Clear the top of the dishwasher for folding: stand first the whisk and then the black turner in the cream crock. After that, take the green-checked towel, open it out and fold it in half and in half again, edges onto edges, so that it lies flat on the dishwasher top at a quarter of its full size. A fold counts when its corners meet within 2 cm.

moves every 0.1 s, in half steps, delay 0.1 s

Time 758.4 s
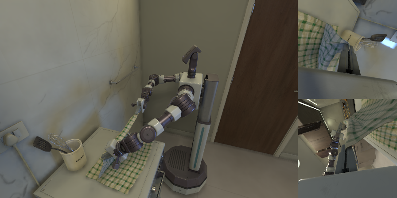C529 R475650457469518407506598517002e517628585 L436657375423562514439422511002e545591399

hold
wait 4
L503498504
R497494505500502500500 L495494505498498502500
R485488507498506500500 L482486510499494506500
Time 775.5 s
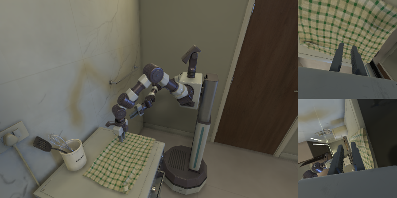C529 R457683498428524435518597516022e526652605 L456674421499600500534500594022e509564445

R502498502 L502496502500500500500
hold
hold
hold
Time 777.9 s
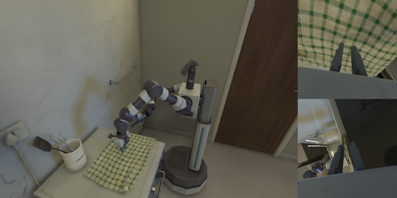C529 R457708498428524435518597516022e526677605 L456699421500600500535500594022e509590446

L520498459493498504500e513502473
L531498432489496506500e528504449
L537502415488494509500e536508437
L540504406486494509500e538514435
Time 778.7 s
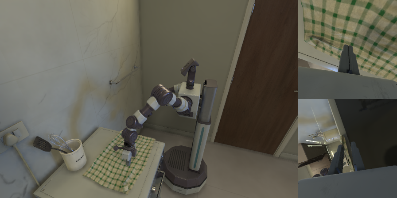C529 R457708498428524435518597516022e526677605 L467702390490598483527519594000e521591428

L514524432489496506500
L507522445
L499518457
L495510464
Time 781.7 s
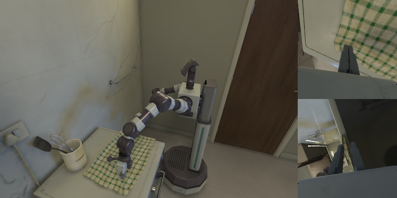C529 R457708498428524435518597516022e526677605 L461697369487597478524525594002e518599423

L497498566509504494540
L496500578511502494540
L493500585512502491540
L494500587514504491540
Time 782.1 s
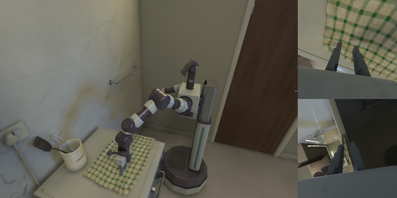C529 R457708498428524435518597516022e526677605 L460697382491598484528518594037e517596427

L493500585515504493540
L495502585513504493540
L495500583513504493537
L495504583511504494500
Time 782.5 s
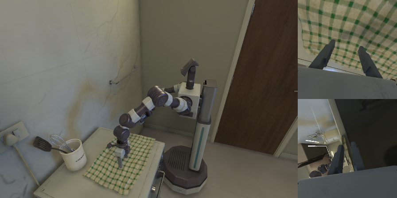C529 R457708498428524435518597516022e526677605 L458698400496600494531507595073e515594431

L494506579507504494500
L494512571504504497500
L494516558e486510503
L497520537
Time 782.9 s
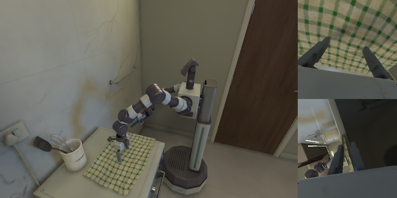C529 R457708498428524435518597516022e526677605 L456700416500600499534501594101e512593436

L499520516
L501516506
L502508502
L502502502
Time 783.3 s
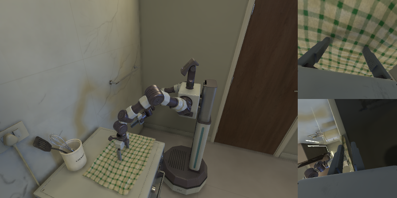C529 R457708498428524435518597516022e526677605 L456704421500600500534500594101e510595435

hold
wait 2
L504498501500502500500
hold
L502498502
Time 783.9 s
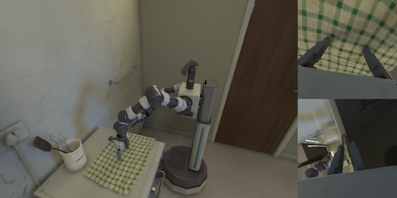C529 R457708498428524435518597516022e526677605 L456705421500600500535500594101e510596435

hold
L502500500
L502500500500498500500
L502500500500496500500
L502500500500490500500
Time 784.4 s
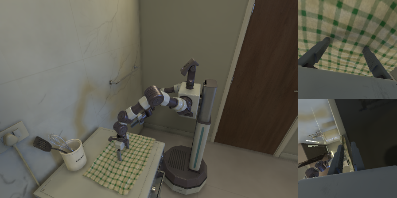C529 R457708498428524435518597516022e526677605 L455705421500600500534500594101e510596435

L502500498500484502500
L499500496500478502500
L499502494500474500500
L498500492500472500500
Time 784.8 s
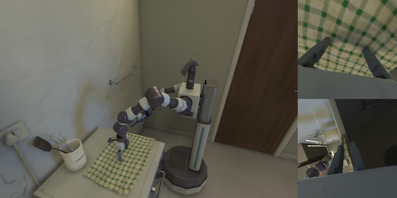C529 R457708498428524435518597516022e526677605 L455706420500600500522500598100e510597433

L496500493500470500500
L497500495500470500500
L499500494500472500500
L501500494500472500500
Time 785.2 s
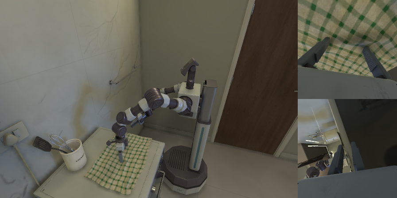C529 R457708498428524435518597516022e526677605 L454706419500600500500500600100e510599432

L502500498500470500500
L502500502500470500500
L505500503500472500500
L505500505500472500500
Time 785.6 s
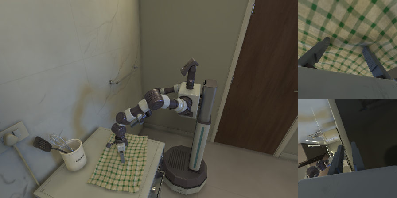C529 R457708498428524435518597516022e526677605 L453706418500600500479500598100e510600430

L506500507500472500500
L504500507500474500500
L505500505500480500500
L505500505500486500500
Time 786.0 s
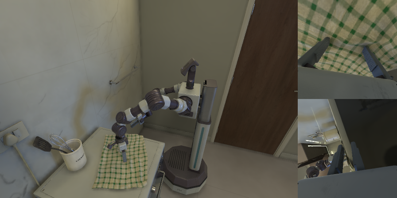C529 R457708498428524435518597516022e526677605 L454706419500600500461500592100e511601429

hold
hold
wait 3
L504500501500498500500
L505500503500494500500
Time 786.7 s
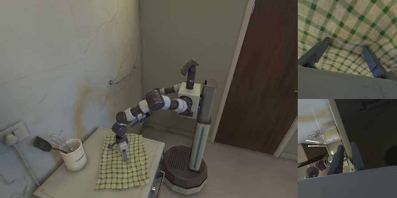C529 R457708498428524435518597516022e526677605 L454706419500600500457500590100e511601429

L505500505500486500500
L506500507500480500500
L506500507500474500500
L507500507500472500500
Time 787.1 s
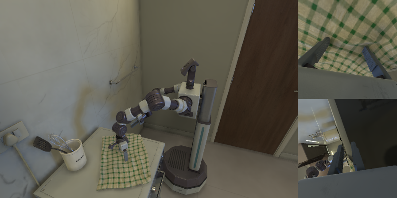C529 R457708498428524435518597516022e526677605 L454706420500600500449500586100e511601428

L507500507500472500500
L508500509500472500500
L511500512500472500500
L515500515500472500500
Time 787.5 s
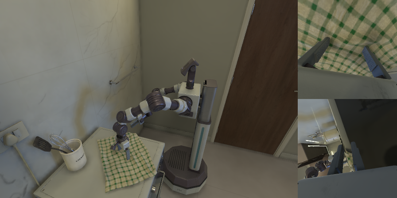C529 R457708498428524435518597516022e526677605 L455706421500600500433500574100e512602427

L520500518500472500500
L523500522500472500500
L523500524500472500500
L523500524500472500500
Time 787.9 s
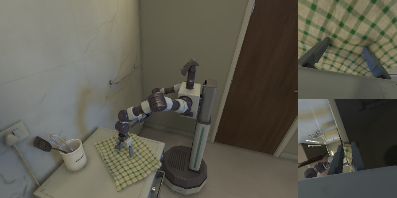C529 R457708498428524435518597516022e526677605 L458706425500600500419500558100e515602424

L523500524500472500500
L523500524500474500500
L524500526500476500500
L523500524500478500500
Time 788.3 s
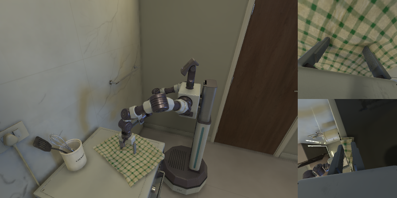C529 R457708498428524435518597516022e526677605 L462706429500600500409500541100e517601422

L521500520500484500500
L513500516500488500500
L510500508
hold
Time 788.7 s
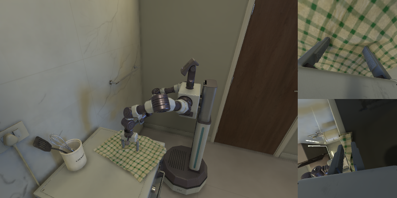C529 R457708498428524435518597516022e526677605 L466706433499600499404500529100e519601421

L504500501
hold
hold
hold
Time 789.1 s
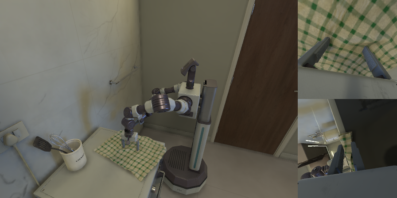C529 R457708498428524435518597516022e526677605 L466706434500600500404500528100e519601421

L505500503502494500500
L506500507502486500500
L506500511500480500500
L507500513500476498500
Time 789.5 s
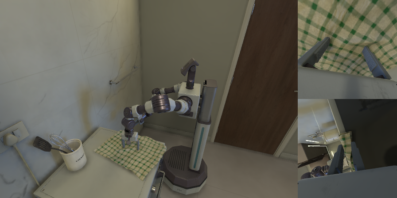C529 R457708498428524435518597516022e526677605 L466706435500600500402500521100e519602420

L507500513
L504500507500500500500
L505500503500514500500
L504500501500522500500
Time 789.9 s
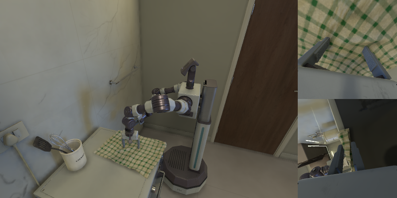C529 R457708498428524435518597516022e526677605 L467706436500600500401500515100e519602420

L502500502500524500500
L502500502500524500500
L502500502500518500500
hold
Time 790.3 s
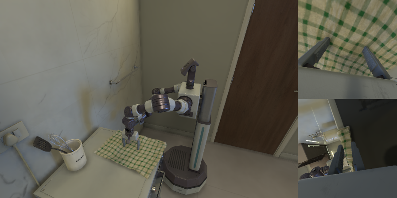C529 R457708498428524435518597516022e526677605 L467706437500600500405500530100e519601421

hold
hold
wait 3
R500500502500500500540 L504492499
R500500500500498500540 L504484499
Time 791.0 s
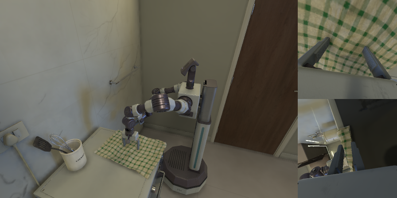C529 R457708498428524435518597516022e526677605 L467706437500600500405500532101e519601421

R498500500498494502540 L500470500498502500500
R494500499498494502540 L494460501498504500500
R489504498498494500500 L473458499495508503500
R485506495 L450464496489512504500
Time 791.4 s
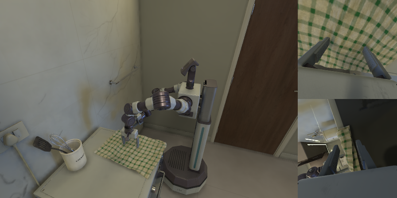C529 R455709498430523433517597516052e526677605 L466699436500600499406500534101e520598422

R478510492 L427472491485516505500
R476510491 L410476490481518508500
R476510491500500502500 L404478489480520510500e443514559
R478508490 L408480488482520512500e444530546
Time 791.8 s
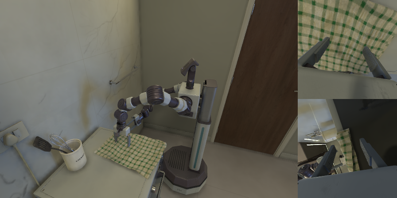C529 R450711496431523432516597516070e525678602 L449694434494599488411500545101e512595434

R481506486 L416488487484518511500e450532543
R484502481 L424496487484516511500e453532540
R487500478 L434504489486514511500e459536529
R489498476 L443510489488512511500e464536524
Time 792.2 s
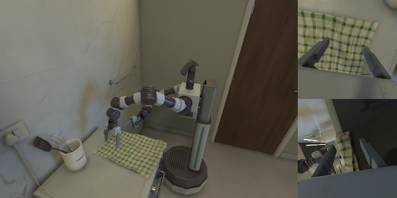C529 R445713492431522432516597516070e524679596 L431693432485596478417500556101e502600443

R490498473500500500500 L447512489488512511500
R490496473 L447512489490512510500
R490498473 L447512489489512508500
R490498473 L447512489489510508500
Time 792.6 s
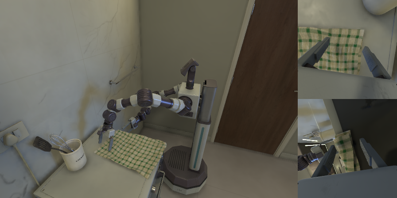C529 R443713486431522431516597516070e523679590 L419696429477593472422500563101e496606448

R491498475 L447512491490510510500
R491498477 L453512491490510510500
R496496480 L466506493491510508500
R500496490 L479502496495506505500
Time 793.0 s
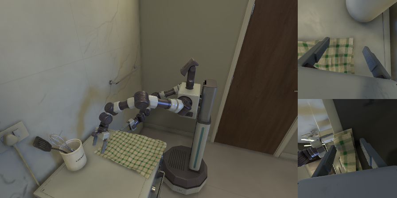C529 R440713481431523431516597516070e522679583 L407699427470589467427500569101e490613453

R501496496 L492498500
R502498500
hold
hold
hold
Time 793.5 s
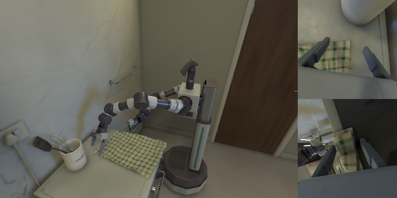C529 R440713480431523431516597516070e522679581 L405699427468589467429500570101e489615454

hold
L502500502498500500460
L502506500498500500460
L504508499500500500460
L504508501500500502460
